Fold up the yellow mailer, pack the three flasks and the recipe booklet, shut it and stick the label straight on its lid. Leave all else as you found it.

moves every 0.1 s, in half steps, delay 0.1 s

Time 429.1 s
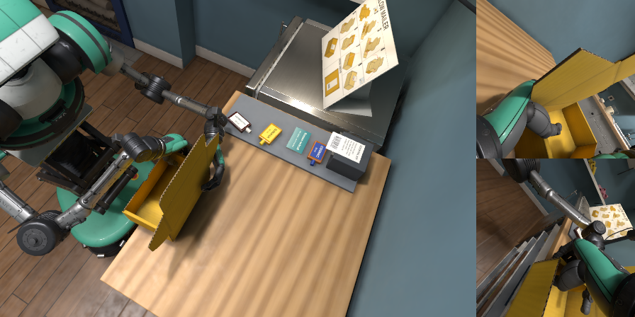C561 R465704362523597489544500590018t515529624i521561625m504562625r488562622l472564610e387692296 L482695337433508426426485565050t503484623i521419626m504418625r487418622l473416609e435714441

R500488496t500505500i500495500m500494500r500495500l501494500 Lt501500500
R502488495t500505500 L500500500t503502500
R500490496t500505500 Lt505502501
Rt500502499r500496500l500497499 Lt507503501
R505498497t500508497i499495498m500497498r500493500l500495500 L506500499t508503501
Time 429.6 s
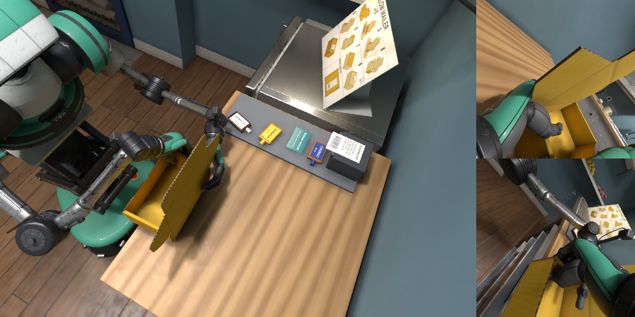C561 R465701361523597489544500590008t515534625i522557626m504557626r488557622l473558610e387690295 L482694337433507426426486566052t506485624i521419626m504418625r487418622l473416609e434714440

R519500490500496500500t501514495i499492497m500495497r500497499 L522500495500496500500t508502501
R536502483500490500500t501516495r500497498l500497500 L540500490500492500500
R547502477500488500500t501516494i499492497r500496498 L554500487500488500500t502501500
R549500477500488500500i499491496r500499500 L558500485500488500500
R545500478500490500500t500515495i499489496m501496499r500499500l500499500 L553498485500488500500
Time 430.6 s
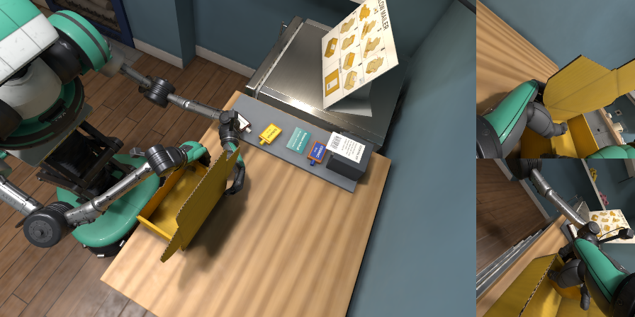C561 R480701354524597492533499594007t517535624i520558626m504555625r487552621l473552609e393685299 L499694333442507419419486557055t515488624i521418626m504418625r487418622l473416609e440709433

Rt500501500i500499500m500500499r500501500l500501500
Rt500497500i500504500m500504500r500504500l500505500
Rt499493500i500508500m500508501r500509500l500511500
Rt498492500m500508501r500509500l500510500
Rt498497500i500503500r500508501l500509500
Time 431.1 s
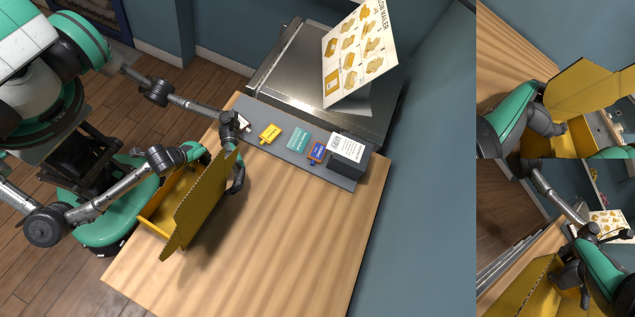C561 R480701354525597492533500594014t517532624i521562626m503560625r487557621l472558609e393685299 L499694333442507419419486556055t515488624i521418626m504418625r487418622l473416609e440709433

hold
Rt500502500m501501500
hold
R496498502
R495498503
hold
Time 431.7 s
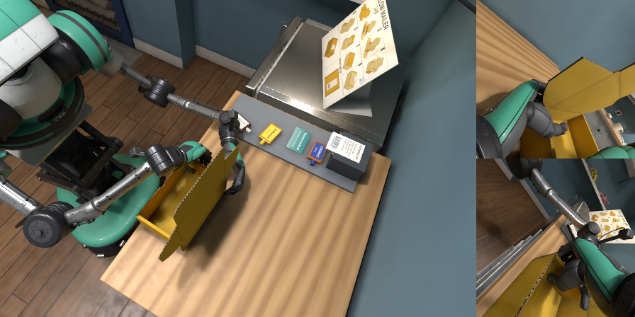C561 R479701354525597492533500594021t515529624i521565626m504565625r487565622l472567609e393685299 L499694333442507419419486556055t515488624i521418626m504418625r487418622l473416609e440709433

hold
R500484500t500498500i500501500m500501500r500502500l500502500 L499498503500502500500t500501500i500499500m500499500r500498500l500499500
R500468500t500497500i500502500m500502500r500503500l500503500 L500498504500506500500t500502500i500497500m500497500r500497500l500497500
R500460500t500494500i500506500m500506500r500506500l500506500 L502498504500506500500l500498500
R500458500t500498500i500502500m500502500r500502500l500502500 L500498504500506500500t500502500r500498500l500498500
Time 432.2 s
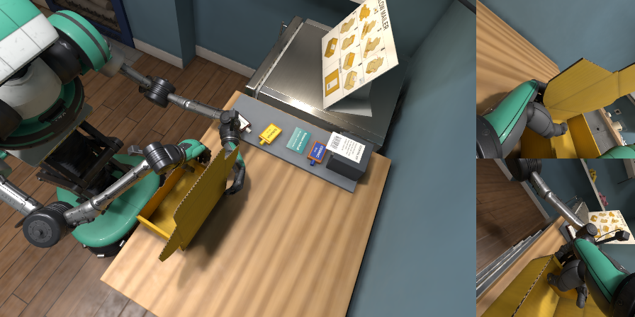C561 R479697354525597492533500594023t515528624i521566626m504566625r487567622l472569609e394684299 L499694333441507420420486558056t515489624i521417626m504417625r487417622l472414609e441708433

R502456499t500494500i500506500m500506500r500506500l500506500 L500498504500508500500t500502500i500499500m500499500
R504456498t500498500i500502500m500502500r500502500l500502500 L500498504500508500500t500502500i500498500m500498500r500498500l500498500
R500462491501502502500t500493500i500507500m500507500r500507500l500507500 L502498504500506500500t500502500
R495472482501506502500t500498500i500501500m500501500r500501500l500501500 L501498506499506498500t500502500i500498500m500497500r500498500l500498500
R489486470501510502500t500494500i500506500m500506500r500506500l500506500 L502498508499506498500
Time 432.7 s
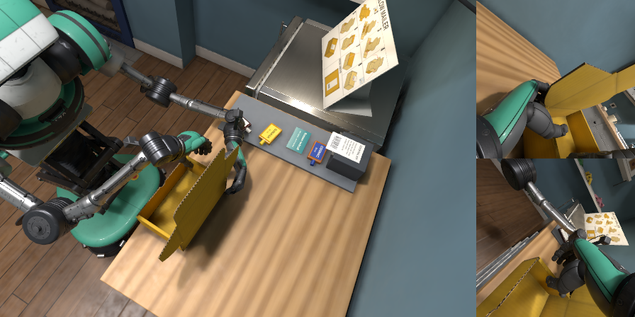C561 R479686353524597492533500594036t515522624i521572626m504572626r487573622l472575609e397678300 L499694334436507424424486563062t515492624i521414626m504414625r487414622l472411609e443706431

R484494461501512502500t500498500i500501500m500501500r500501500l500501500 L505498509500506500500i500499500
R484498457502512504500t500493500i500507500m500507500r500507500l501507500 L508494516499504498500
R485498458502512504500t500498500i500501500m500501500r500501500l501501500 L512494523
R483500459500512504500t500494500i500506500m500506500r500506500l501505500 L515496528498500496500
R483500459500510504500t500499500i500501500m500501500r500501500l500501500e479498473 L517494532498498496500m500501500
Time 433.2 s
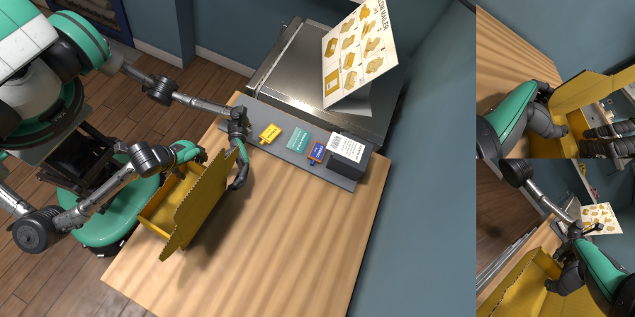C561 R476684343521597491543499590049t515515624i521579626m504579626r487580622l473582610e392679294 L501693338433507426426487566065t515493624i521413626m504412625r487413622l473412609e444705432

R487502462502510504500t500493500i500507500m500507500r500507500l500507500 L518494529496496497500
R489506463502508504500t500498500i500502500m500502500r500501500l500501500 L517494527496496497500t500499500l500499500
R491510466505506504500t500493500i500507500m500506500r500506500l500505499 L518494529499496498500i500501500l499498499
R493516470506504506500t500498500i500502500m500502500r500502500 L516494530499496498500i500499500r500501500l499500500
R496528475506502506500t500493500i500507500m500507500r500507500l500507498 L514486527496496497500t501495500i500502500m500502500l500501500
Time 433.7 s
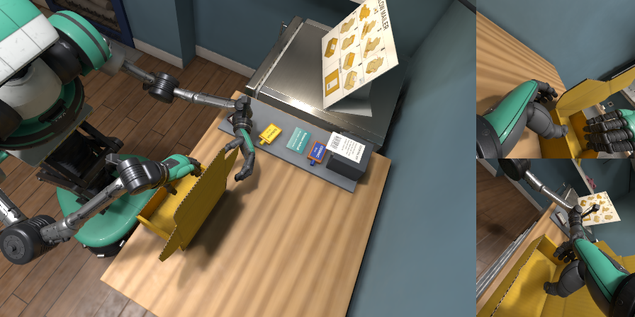C561 R472686333517598492550499586060t515509624i521584626m504584626r487584622l473585610e387680288 L506692346435507424424491564064t515493624i521413626m504413625r487413622l473411609e445704435

R499538480505500504500t500497500i500502500m500503500r500503499l499505499 L510478524495498496500t500499500r500502500
R502558490504500503500t500493500i500507500m500507500r500507499l499508497 L504472516495498496500t500496500
R501574497t500497500i500503500m500503500r500503500l499504499 L498468508495500496500t500501500i500501500l500501500
R501580502t500492500i500508500m500508500r500508500l500507497 L493466504497500495500
R500574504t500492500i500508500m500508500r500508500l500506497 L492464502497500495500t500501500r500501500l500501500
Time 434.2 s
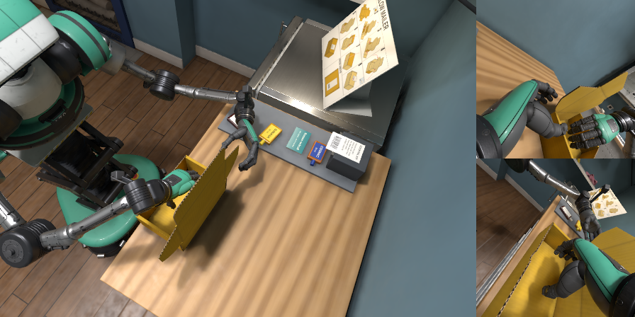C561 R472699329513599495551497586076t515502624i521593626m504592626r487593621l472594607e383686288 L508686351437507422422496563059t515489624i521415626m504415625r487414622l473412609e445704437

R499556503i500506499 L494466501496500497500i500501500m500501500
R498536501 L494468501496500497500
R500518500500500500500 L496478500
R499516498t501501500
L501502497
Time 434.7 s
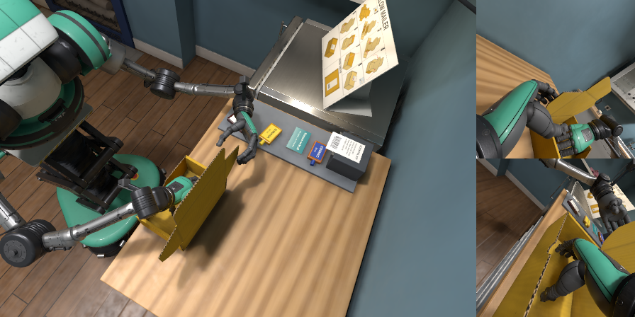C561 R472710329514599495551498586092t514493624i521600625m504600626r487601621l473598606e380691289 L506677352438507422422500562059t515490624i521416626m504416625r487415622l473413609e446703438

Rt502501500i501501500
hold
R499524498t503502501
R499530498m500500499 L498500501
L480502513500506500500
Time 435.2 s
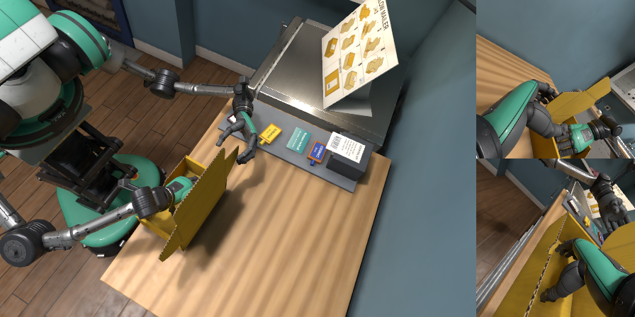C561 R472710329514599495552497586093t514492624i521600625m504600625r487601621l472598606e380691289 L506678352438507422422500562059t515490624i521416626m504416625r487415622l473413609e446703438

L459506526500512500500
R500530496t504503501 L451508531500514500500
Rm500500501 L448508525500516500500e483514532
Rt505503501 L446506513500520500500
L443506499502522499500m500504499
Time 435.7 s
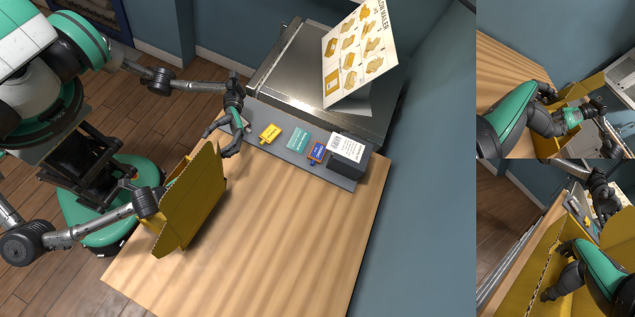C561 R472710329514599495551498586093t514492624i521600625m504600625r487601621l472598605e380691289 L493679359430507429429500571061t515490624i521416626m504413626r487415622l473413609e442707444

Rt505504501i502501500 L450504474500516500500m501505499
L464498453500510500500
L479492443m500501500
Rt506504502 L491490453i500501500m500499501
L497492506
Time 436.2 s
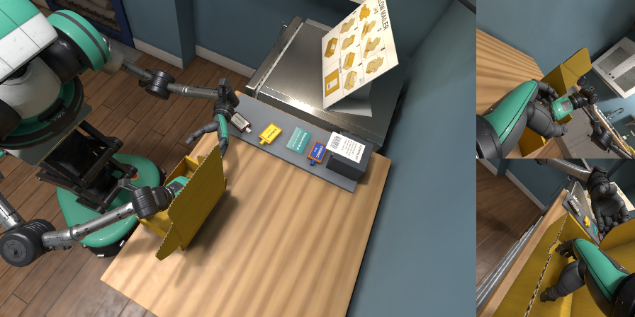C561 R472710329514599494551498586093t514492624i521600625m504600625r487601621l472599605e380691289 L482678350422507437437501578058t515490624i521416625m504417625r487415622l473413609e440709442

L500498564
Rt506504501 L514498590
L526498588
Rt506505501 L522500554
hold
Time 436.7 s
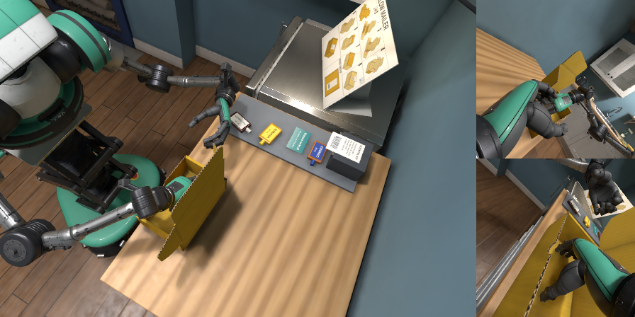C561 R472710329514599494551498586093t514493624i521600625m504600625r487601621l472599605e380691289 L484676367423507437437500577059t515490624i521417625m504416626r487415622l473413609e439709450

L504500500
hold
Rt507505501m500499500
Ri501500501
Rt507506501 L505504497
L509504495
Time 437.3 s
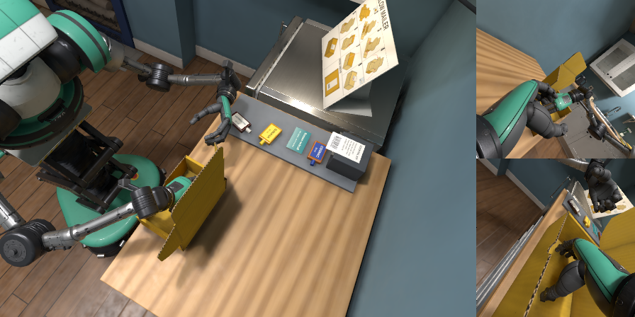C561 R472710329514599494551498586093t515493624i521600626m504600625r487601621l472599605e380691289 L485676368423507437437501578059t515490624i521417625m504416626r487415622l473413609e439708451

hold
Rm500499500
hold
Ri501500499
R499522498t503504501r501500500l500501500 L499502498503504496500
R498488496t502503501i500499499 L480496501511512483500
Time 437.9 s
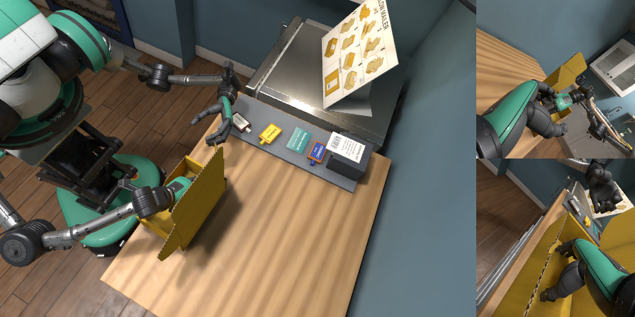C561 R472710329514599494551498586093t515493624i521601626m504600625r487601621l472599605e380691289 L485676368423507437437501578059t515490624i521417625m504416626r487415622l473413609e439708450

R496452497t501505501i500496500m500496500r500496500l500498501 L462488504521522466500
R494426497t499508501i499495501m500498500 L452482507523526458500
R486424494t499518501i499491502m500495500r500494500l500495502 L449482507522528457500i500499500
R481428490504502503500t499500499i500496500m500497500r500497500l500499500 L453488497520526456500
R474432480506510508500t500499499i500497499m500495500r500496500l500498501 L460492485517526455500t500502500i500498500m500498500r500498500l500498500
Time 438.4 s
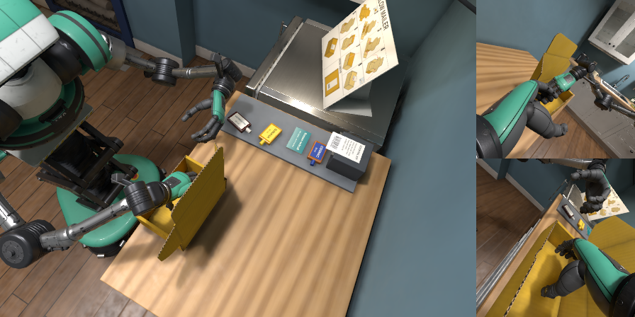C561 R471698328513599495551498586078t515503625i521595626m504597625r487596621l472597606e382686287 L476675369419540457454503589059t515490624i521416625m504416626r487415622l473413609e445701452

R458438463515522519500l500499501 L469496471512526455500
R443446449524534528500t500505500i500501500e469482467 L473500462507526453500t500503500i500497500m500497500r500497500l500498500
R435454442528540532500t500499500i501500500 L477504453503526451500i500498500
R434460440531540533500t500499500 L481506447502526452500t500503500i500497500m500497500r500497500l500498499
R442470438536540529500i500499500 L483506446500526453500
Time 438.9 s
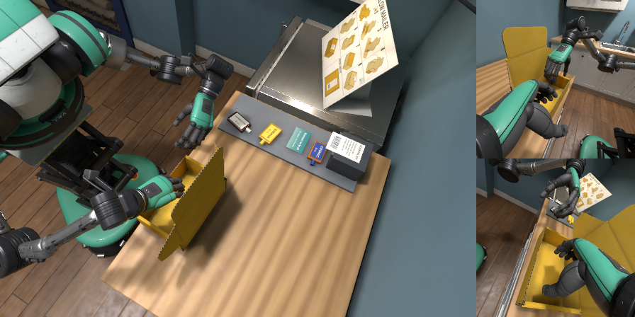C561 R458682318495599510570496571073t515505625i521593625m504592625r487593621l472594607e376681280 L468675362437576481480508598064t515493624i521413626m504413626r487413622l473411609e452693445

R453478437538538525500 L484508448498526454500t500503500i500497500m500497500r500497500l500497499
R464488436543538520500t500499500 L484508448497526452500
R470496434545538517500 L482510449499526451500t500503500i500497500m500497500r500497500l499495498
R473502435546536514500 L481510447500526453500
R474502439547536511500 L483512446498526454500t500503500i500497500m500497500r500497500l499497499
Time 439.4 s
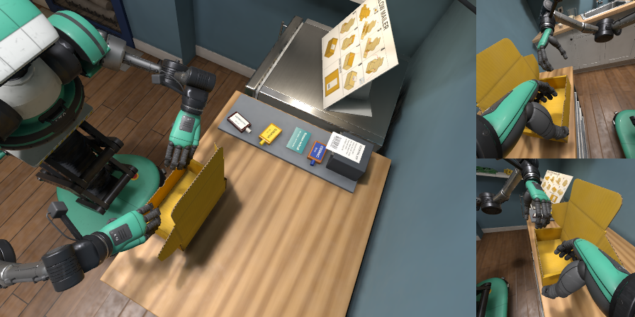C561 R445676302485585550592493539075t515502625i521592625m504592625r487593621l472594607e362685274 L465679348474596492510511599072t515496624i521410626m504410626r487409622l473408608e456687434

R475504441547536511500 L485516447495526453500t500503500
R475504441546536510500 L492520446495526453500t500504500i500497500m500497500r500497500l499495498
R477504440546536510500 L504532439494526458500i500497500m500497500l500496498
R484506440546536510500t500502500i500498500m500498500r500498500l500498501 L520544435490526464500t500503500i500497500m500497500r500497500l500496498
R506510438547536507500t500505500i500497500 L532558440489524474500t500502500i500497500m500497500r500497500
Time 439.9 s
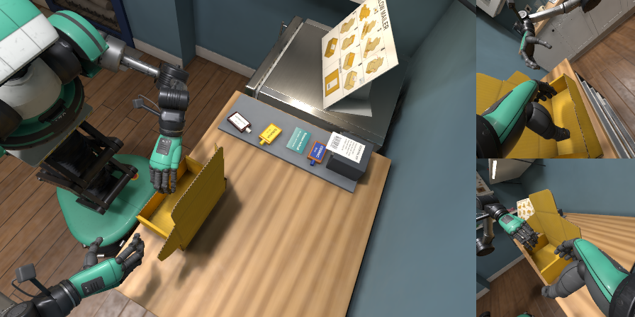C561 R439675286502554584600493502076t515502625i521592625m504592625r487593621l472594607e346692274 L464684332515598491538503592081t515501624i521405626m504405626r487405622l473406607e456684424

R531512438545534503500t500502500m500497500r500497500e489520510 L535568450489518483500t500503500i500497500m500496500r500496500l499495498
R560514443539532497500t500502500i500498500m500499500r500496500l500497501e523516513 L524576469492510493500
R580514451530528493500t500512500i500493500m500496500r500494500l500494501 L510580485t500503500i500498500m500497500r500497500l499496498
R587510472526524493500t500502500i500497500m500497500r500497500l500498501 L502580495
R581506503521522493500t500503500i500497500m500495500r500497500l500497500 L499574498i500499500
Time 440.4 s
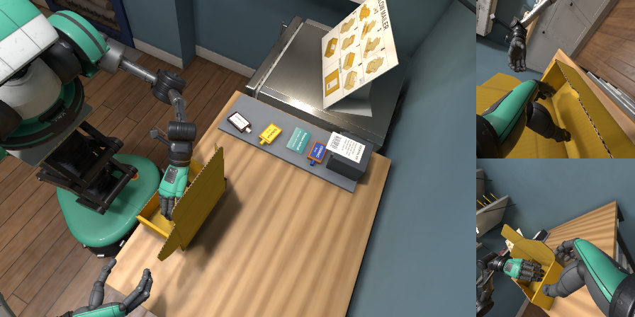C561 R451677270529518594596500471066t515507625i521587625m504589625r487587621l472589609e347697277 L470702321527595481551503586089t515505624i521401626m504401626r487400622l472401605e453690422

R556492550513514495500t500509499i500493500m500496500l500499500 L499554498
R528484583t501523497i500487499m500494499 L500536500
R509486561t500503500i500498500m500498500 L499520503
Rt500490500i500506500m500501500 Lt502498501
Lt505498501
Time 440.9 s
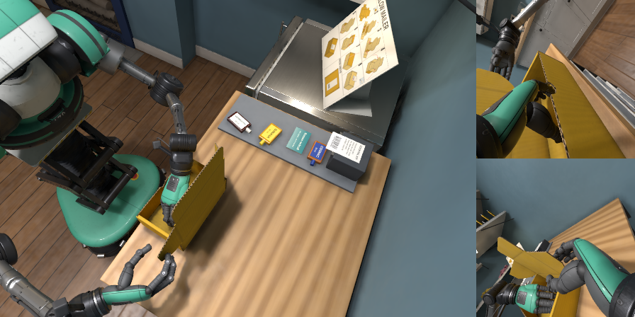C561 R463675281539507592592500461039t516525623i521576625m504582625r487584621l473583611e351702282 L470713320527594480551503586093t511508624i519400625m504400626r487399622l472402606e450695424

R504504498t500492500i500504500 Li503500500
hold
Lt504493502i502503501m500501500
R504500498 Lt503489503i501506502m500502500
R505502497
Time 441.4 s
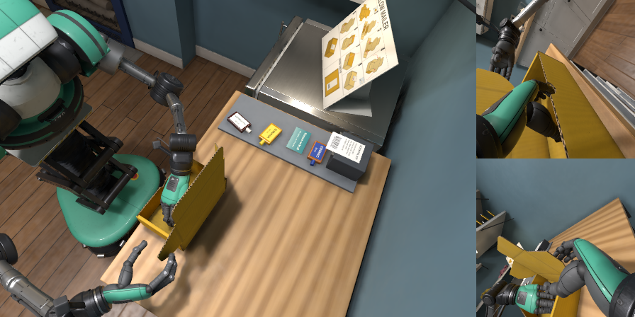C561 R464675281539507592592500461059t515510624i521584625m504584625r487584621l473583611e351702282 L470713320527594480551503586093t512508624i520400625m504400626r487399622l472402606e450695424

Lt503490502i501505501
Lt503488502i501507501m500501500
Lm500501500
Lt504488502
L504522500t504490502i502505501
L504530500t504492502i502504501
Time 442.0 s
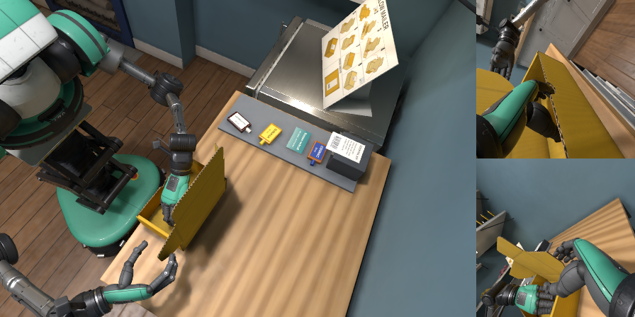C561 R464675281539507592592500461059t515510624i521584625m504584625r487584621l473583611e352702282 L470713320527594480551503586091t511507624i519399625m504402626r487399622l472402606e450695424

R488502507500498500500 L504532500t504494502i502503501m500499500
R466504520500494500500 L504532500t504495502
R451506528500490500500 Li502502501
R450506533500486500500 Lt504496501
R457506539501482502500m500498500e468506499 Lt504491502i502504501
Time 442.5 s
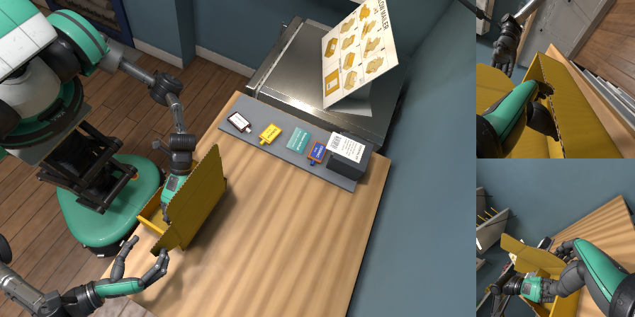C561 R457675285535507593594500465060t515510624i521584625m504586625r487585621l473583611e346704282 L470713320527594479551504586092t511508624i519400625m504401626r487399622l472402606e450695424

R466508547501478502500e479504500 Lt504489502i502505501m500501500
R489506556500480500500m500495500
R515500558500486500500 Lt505490502i503504501
R535496549m500499500 Lt505492502i503503501
R546492537i500498500 Lt505493502i503502501m500499500
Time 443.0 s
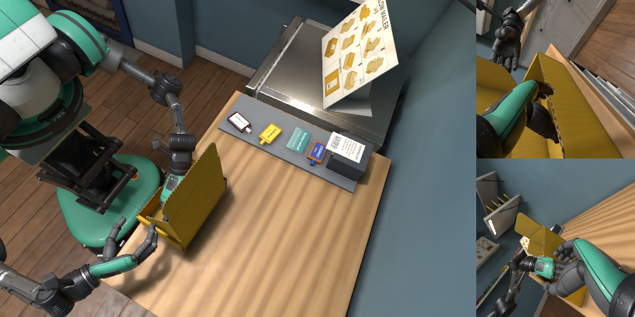C561 R449676299521507598598500479059t515510624i521585625m504583625r487584621l473583611e342706283 L469713320528594480551504586092t510508623i518400625m504402626r487399622l472402605e450696424

R515492512m500501500 Lt505495502
R461494482
R430498453 Lt505496501i502501500
R428498436i500501500 Lt504495501
R451498447 Lt505493502i502503501
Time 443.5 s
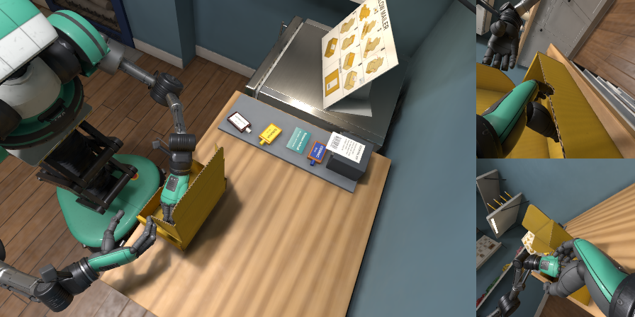C561 R446674300520507598598500480058t515510624i521583625m504584625r487584621l473583611e339706283 L469713320528594479551504586092t510508624i518400626m504401626r487399622l472401605e450696424

R483500473 Lt505493502i503502501
Lt505494502
Lt505495501i503501500
Lt505496501
hold
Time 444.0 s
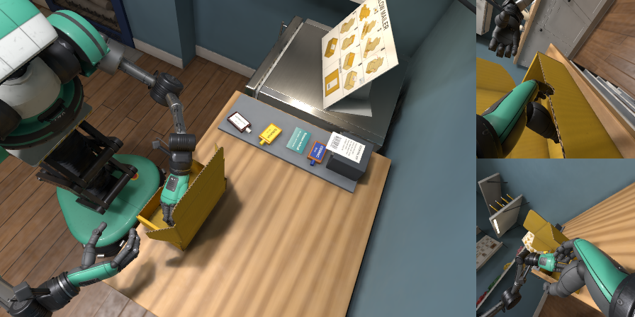C561 R439673293520507598598500480059t515510624i521584625m504584625r487584621l473583611e335705282 L469713320528594480551504586092t510508624i518400625m504401626r487399622l472401605e450695424

R504504495 Lm500499500
R505506493 Lt505496502
hold
Lt505497501i503500500
hold
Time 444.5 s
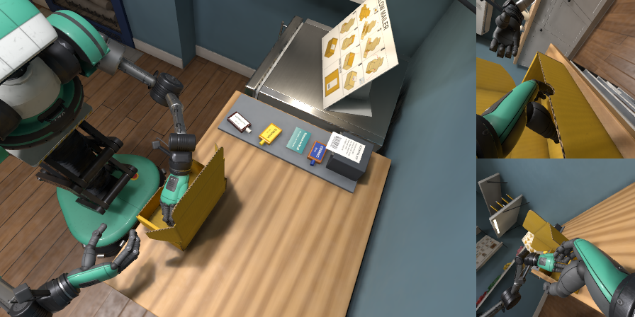C561 R439674292520507598598500480059t515510624i521584625m504584625r487584621l473583611e335705282 L469713320527594479551504586093t510508624i518400625m504401626r487399622l472401605e450696424

Lt505494502i502502501
R504496495496500502500 Lt505495502i502501501
R502476483477506508500
R499454473457514514500
R499444469449518515500 Lt505491502i503503501m500501500
